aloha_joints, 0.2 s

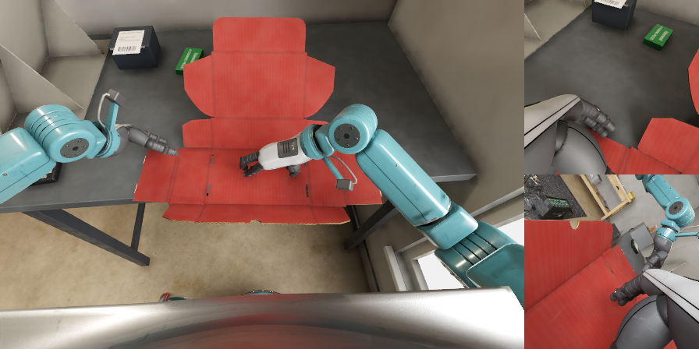R joints 29 23 -37 108 57 -71 -51, 423 -33 874, 24 13 -96, -3 99 13, 95, tips 20 -8 123, 21 101 126, 5 104 125. L joints 38 55 -49 112 46 -60 109, 492 212 889, 11 -71 -70, -68 -57 47, 73, tips 15 -3 125, 21 -90 126, 5 -92 125. Torso joints 328. Base. Camera 126 -3 1367, 50 -2 -86, -4 -100 0
[0.670, 0.968, -0.860, 1.955, 0.810, -1.049, 1.908, 0.76, 0.015, -0.003, 0.125, 0.021, -0.090, 0.126, 0.005, -0.092, 0.125, 0.510, 0.393, -0.654, 1.891, 0.999, -1.232, -0.884, 0.99, 0.020, -0.008, 0.123, 0.021, 0.101, 0.126, 0.005, 0.104, 0.125, 0.328, 0.000, 0.000, 0.000]

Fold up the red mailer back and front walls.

[0.645, 0.997, -0.854, 1.990, 0.815, -1.046, 1.923, 0.76, 0.015, -0.003, 0.124, 0.021, -0.090, 0.126, 0.003, -0.091, 0.125, 0.487, 0.396, -0.644, 1.855, 1.038, -1.187, -0.944, 0.97, 0.019, -0.006, 0.123, 0.021, 0.103, 0.125, 0.005, 0.104, 0.125, 0.327, 0.000, 0.000, 0.000]
